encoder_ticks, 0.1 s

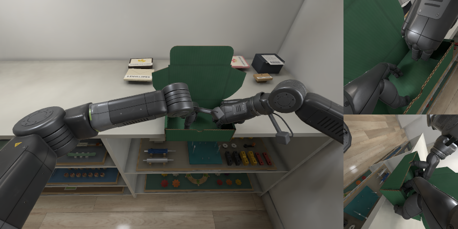R joints 79 58 -68 107 89 -57 -56, 533 -199 851, 46 -6 -89, 0 100 -7, 20, tips 15 26 124, 24 61 126, 6 61 125, -10 40 65, -21 39 59. L joints 88 13 -81 94 48 -77 60, 537 -70 837, -1 -1 -100, -93 37 0, 59, tips 15 -11 124, 24 -84 125, 6 -87 125, -10 -40 65, -21 -39 59. Torso joints 188. Base. Head 0 36. Camera 157 -2 1273, 71 0 -71, 0 -100 0
2945,2711,1275,3265,3066,1400,1413,20,15,26,124,24,61,126,6,61,125,-10,40,65,-21,39,59,3044,2196,1126,3118,2597,1172,2726,59,15,-11,124,24,-84,125,6,-87,125,-10,-40,65,-21,-39,59,188,0,0,2048,2047,2459

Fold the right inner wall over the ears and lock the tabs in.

2945,2711,1275,3263,3067,1400,1412,15,15,27,125,24,55,126,6,56,125,-10,40,66,-21,39,60,3039,2195,1122,3113,2601,1171,2724,61,15,-9,125,24,-85,125,6,-85,125,-10,-40,64,-21,-39,59,188,0,0,2048,2048,2458
